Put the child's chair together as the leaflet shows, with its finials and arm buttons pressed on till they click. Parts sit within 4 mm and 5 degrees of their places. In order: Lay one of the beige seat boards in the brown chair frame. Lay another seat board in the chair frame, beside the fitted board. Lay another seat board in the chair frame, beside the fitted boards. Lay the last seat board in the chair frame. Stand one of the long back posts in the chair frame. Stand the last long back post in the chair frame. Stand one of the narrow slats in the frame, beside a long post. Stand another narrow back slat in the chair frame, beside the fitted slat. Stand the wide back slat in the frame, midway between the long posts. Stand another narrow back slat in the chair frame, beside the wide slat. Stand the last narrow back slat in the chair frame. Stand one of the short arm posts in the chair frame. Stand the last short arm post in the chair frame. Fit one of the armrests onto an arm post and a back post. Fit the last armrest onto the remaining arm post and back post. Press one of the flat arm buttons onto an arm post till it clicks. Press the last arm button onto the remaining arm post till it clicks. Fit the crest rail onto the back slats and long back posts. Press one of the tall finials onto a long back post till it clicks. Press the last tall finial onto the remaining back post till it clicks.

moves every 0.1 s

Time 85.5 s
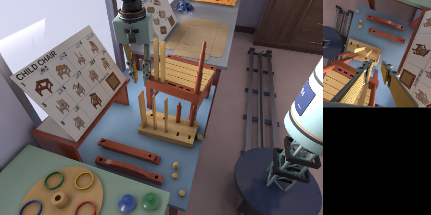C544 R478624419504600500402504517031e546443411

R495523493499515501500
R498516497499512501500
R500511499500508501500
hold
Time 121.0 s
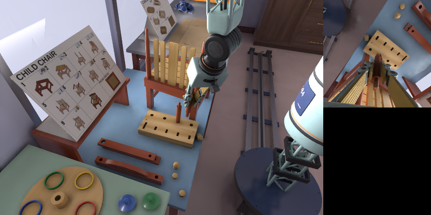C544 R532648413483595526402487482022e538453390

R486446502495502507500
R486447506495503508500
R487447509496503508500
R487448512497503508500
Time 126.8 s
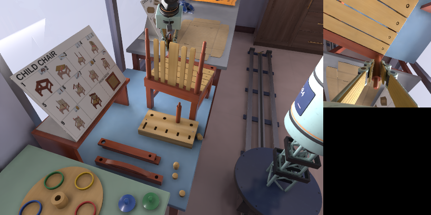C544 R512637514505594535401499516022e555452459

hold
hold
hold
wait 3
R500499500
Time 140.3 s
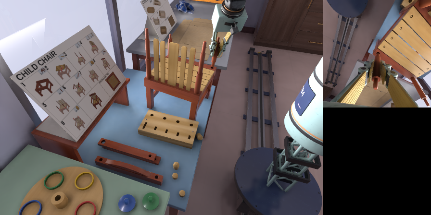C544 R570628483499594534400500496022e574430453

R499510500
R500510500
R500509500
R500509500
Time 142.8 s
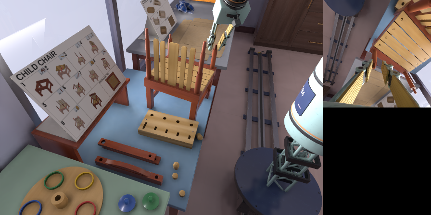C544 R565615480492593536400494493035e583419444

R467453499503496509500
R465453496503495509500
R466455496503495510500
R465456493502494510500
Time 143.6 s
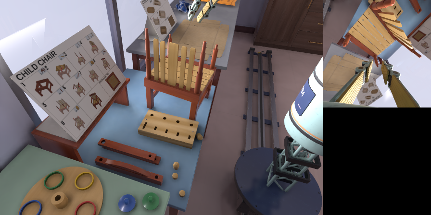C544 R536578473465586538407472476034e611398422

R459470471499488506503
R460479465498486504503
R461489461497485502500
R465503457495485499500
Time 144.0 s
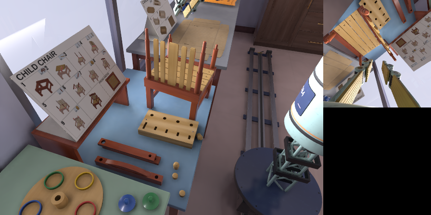C544 R520570459455584529414468460037e613396415

R469514456495485497500
R474523456495485494500
R478529457494485492503
R481535460494486491500
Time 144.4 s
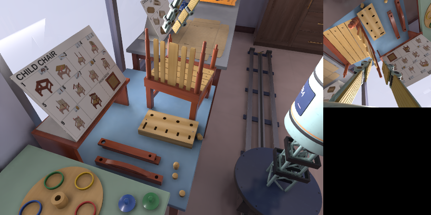C544 R510581442458590515421473445040e600402414

R482537463495487491500
R484539465496488490500
R484541468496488489504
R483544472497489489500
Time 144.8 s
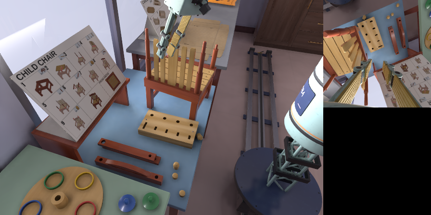C544 R504599427471595504429481433044e581413414

R484546474497489490500
R482549476498489491500
R480549479498490492504
R478548480499491493500
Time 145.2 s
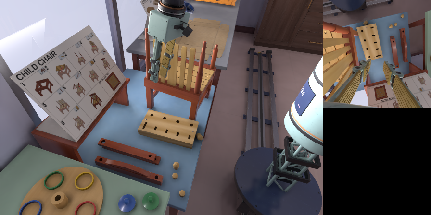C544 R497620417485599498438490422048e559429412

R476548481499491494500
R473547481500491495500
R472545481500491497504
R472544480500492498500
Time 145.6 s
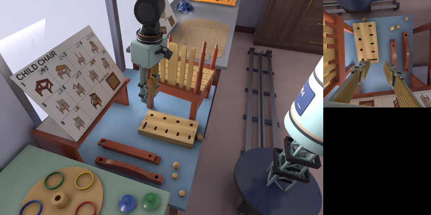C544 R486640409496600497448496415052e541449407

R471544479501493499500
R471544477501493500500
R472543476501494501500
R473543476501494502500
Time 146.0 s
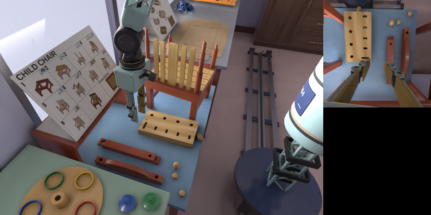C544 R474658400501600499457499410052e528469400

R474544475500494502503
R477543475500494502503
R479541477501495502503
R483535480501496502500
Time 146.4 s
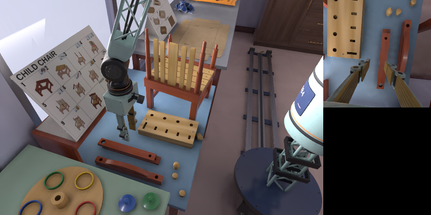C544 R463676389502600500465501406055e519488391

R488529485
R493521490499498503500
R496515493
R498508497
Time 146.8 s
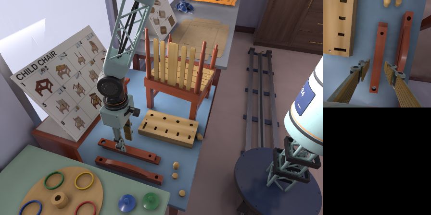C544 R460686384501600500468500405055e516498387

R499503499500500501500
hold
hold
R500505500500500500497
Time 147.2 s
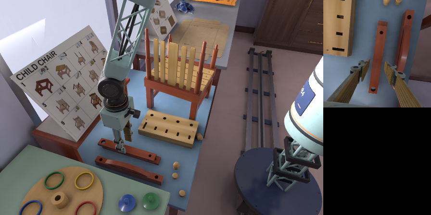C544 R459687384500600500468500405055e516499387

R500510500
R500516500
R500517500
R500514500
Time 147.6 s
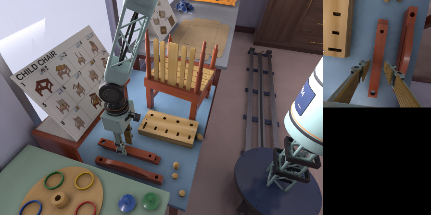C544 R459693384501600500468500405052e514504387

R500509500
R501505500
hold
hold
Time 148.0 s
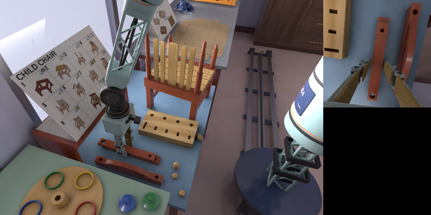C544 R460696384501600500468500405052e513506387

R500499500500500501475
hold
R500500500
hold
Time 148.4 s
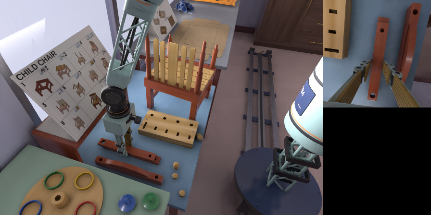C544 R460695384500600500468500405038e514506387

hold
hold
hold
hold
R500492500
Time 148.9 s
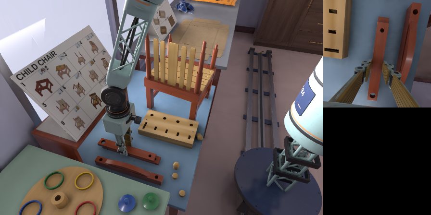C544 R460695384500600500468500405037e513506387

R503483501
R510470505500498499500
R517462508500497499500
R523456511500497499500
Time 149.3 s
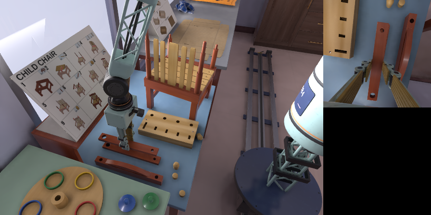C544 R464684386499600500470500404037e517494388

R525454512500496498500
R526454513500496497500
R524453512500496497500
R523453512500496498500
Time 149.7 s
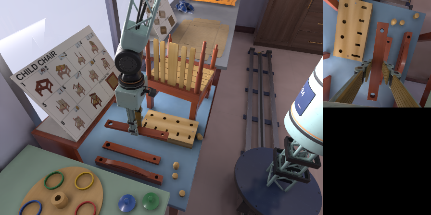C544 R474664391498600500476499403037e526473392

R522451513500495497500
R521451513500495497500
R519451513500494497500
R517451513501493498500
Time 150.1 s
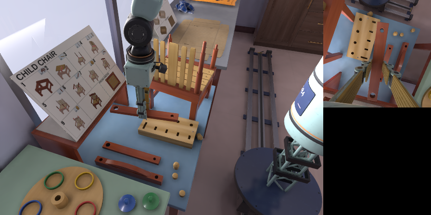C544 R483644397498600499484499401037e538453397

R515450515501493498500
R513449516500493498500
R511449516500492498500
R508449517500490498500
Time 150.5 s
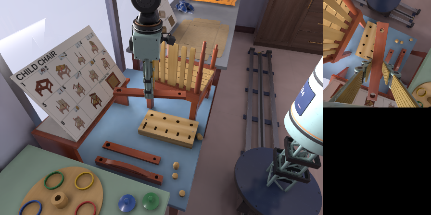C544 R489622403498600500495499400037e552436401

R505450519501489498500
R503450522500488498500
R501451524500487499500
R499453528500486499500
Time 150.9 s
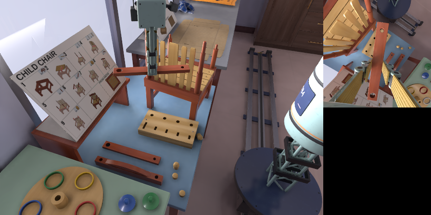C544 R491600412499600499513499401037e565423406

R498456531501485499500
R496460536501483499500
R495464539501482499500
R496470543501482499500
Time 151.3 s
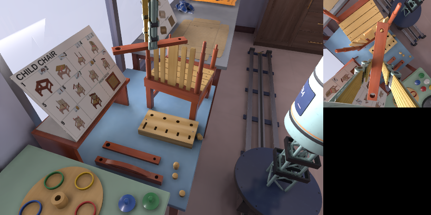C544 R490583427499600499538499407037e575417413

R497476546501482500500
R498481549501482500500
R500485551501482500500
R503491552501482500500
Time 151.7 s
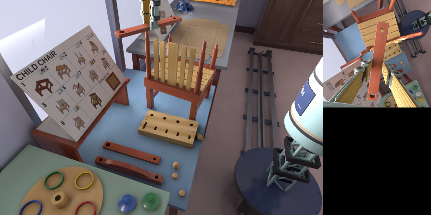C544 R490574447500600498561499421037e578416423

R506495553501482500500
R508500553502484500500
R509503553502485500500
R511507549502486500500
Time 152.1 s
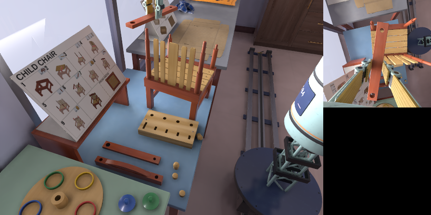C544 R493573470500600498579499439037e580418434

R512509544501488500500
R511509534502491500500
R509509526502494500500
R506510516502496500500
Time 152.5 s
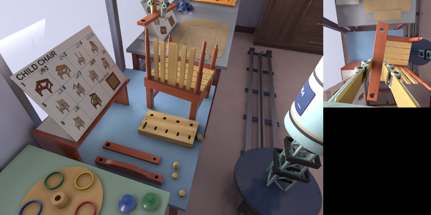C544 R497577486500600498587499452037e580421443

R504513510501497500500
R502516504
R500518501
R499519500
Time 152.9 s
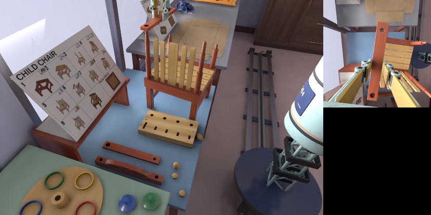C544 R498584489500600499589499454037e578424446

R500519500
R500518500
R500515500
R500508499
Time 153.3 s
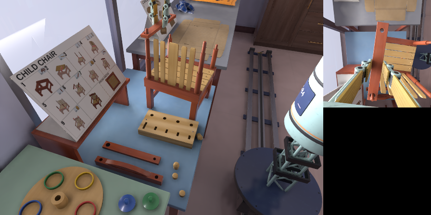C544 R498592489500600499589499454037e574427448

hold
R500499500
hold
hold
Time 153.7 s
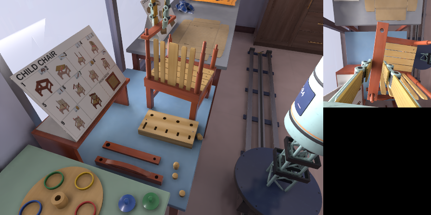C544 R498592489500600499589500454037e574427448

hold
R501503501
R501507502501500500500
R500509501
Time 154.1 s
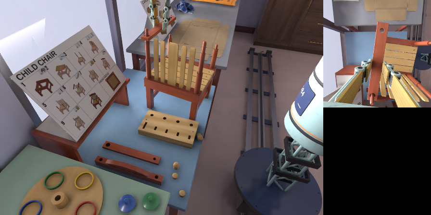C544 R498594489500600500589500454037e573428449

R500510500
R500516500
R500523500
R500527500
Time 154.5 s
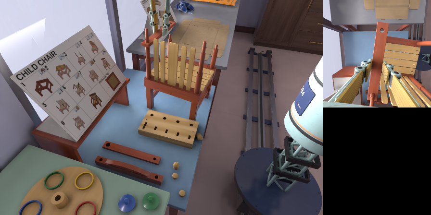C544 R498602489501600500589499454037e570431450

R500527500
R500523500
R500517500
R500512500
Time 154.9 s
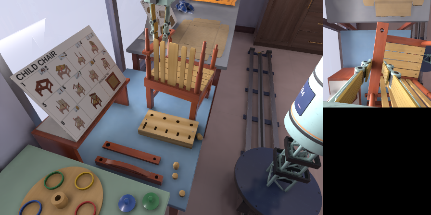C544 R498612489500600500589500454037e566437453

R500510500
R500511500
R500511500
R500510500
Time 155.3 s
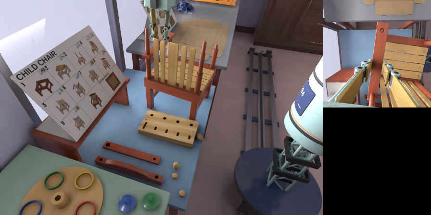C544 R498617489500600500589500454037e563440454

R500509500
R500505500
hold
hold
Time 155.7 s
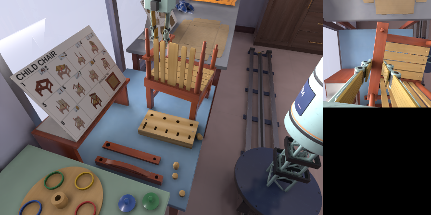C544 R498618489500600500589500454037e562441454

hold
hold
hold
R500500500500500500513
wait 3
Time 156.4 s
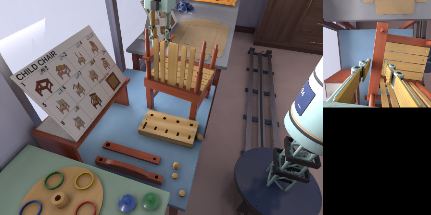C544 R498618489500600500589500454050e562441454

hold
hold
R500492500
R497483499500501500500
R484476498500504500500
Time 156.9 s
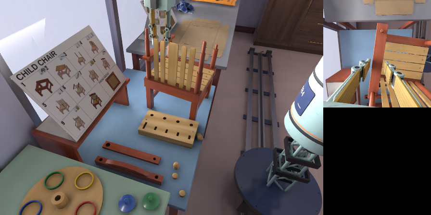C544 R498615489500600500588500453050e564439453

R468478496500507500500
R456486491500509499500
R450493486500510499500
R449502478500511500500
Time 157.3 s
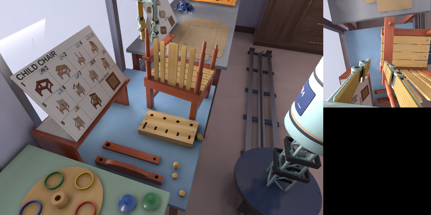C544 R481607485501600500582499443050e558442449

R453508472500513501500
R461515464500514502500
R468520459500515502503
R477525455500516502500
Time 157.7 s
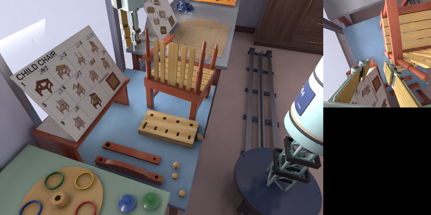C544 R464613471501600500568499427050e547451441

R485528453500517501500
R491530453500516502500
R495532453500515502500
R499532454500515501500
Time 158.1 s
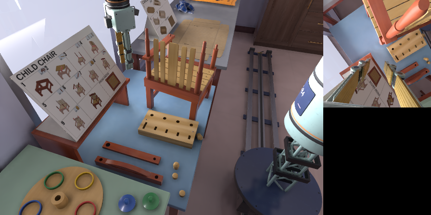C544 R459625451501600501549500413053e539457430

R500533455499515501500
R502535455499515501500
R503535456499514501500
R505535457499514501500
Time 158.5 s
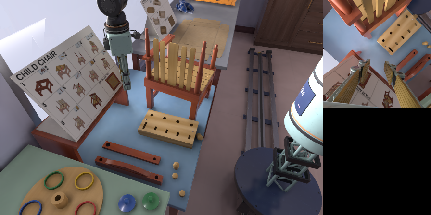C544 R460640432500600501528501404053e533464419

R505535458499514501500
R505536458499514500500
R505538459499513500500
R504538460499513501500
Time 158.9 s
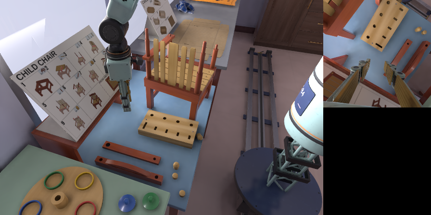C544 R462654416501600501509501400053e526473408

R505537460499513501500
R504538461499513501500
R504540461499513501500
R503539463499512501500
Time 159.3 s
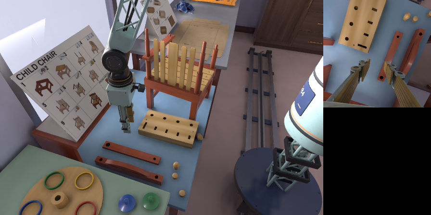C544 R463671399501600501489501401053e520485396

R502536467499511501500
R502531473499509501500
R501525480499507501500
R500518486499506501500
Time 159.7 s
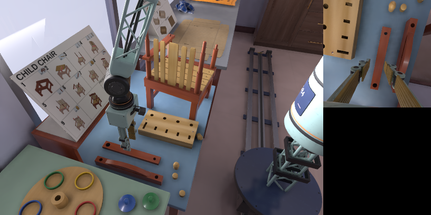C544 R464686385500600501472501404053e516496387

R500514491499504501500
R500507495499502501500
hold
R500500500
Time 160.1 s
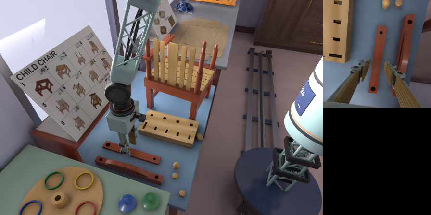C544 R465690382500600500468500405053e515499385

hold
R500501500
R500505500
R500510501
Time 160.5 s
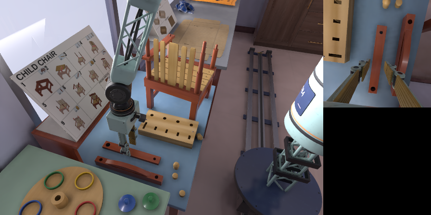C544 R464691382500600500468500405053e515500386

R500515501
R501516500
R501514500
R500510500
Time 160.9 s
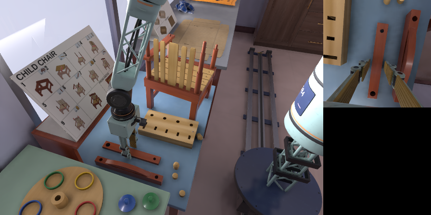C544 R465697382500600500468500405053e514506386

R500505500
hold
R500500500500500500473
hold
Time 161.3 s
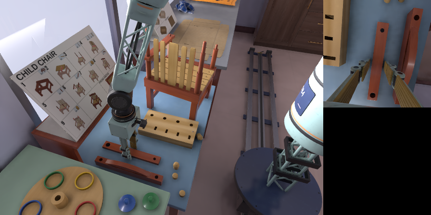C544 R465699382500600500468500405053e513507386

hold
hold
hold
hold
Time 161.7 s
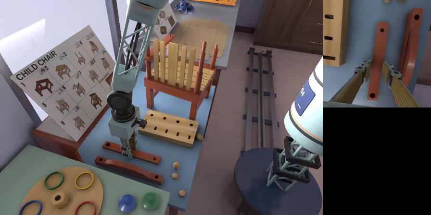C544 R465699382500600500468500405037e513507386

hold
hold
R501492501
R505483502500499500500
R516472506500496500500
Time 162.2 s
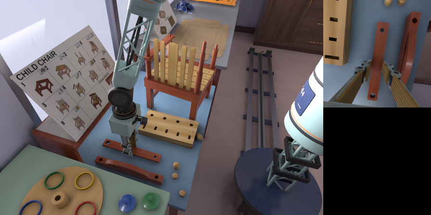C544 R466694383499600500470500405037e514503386

R528466511500494499500
R535462513500493499500
R537461514500492498500
R538461514500491497500
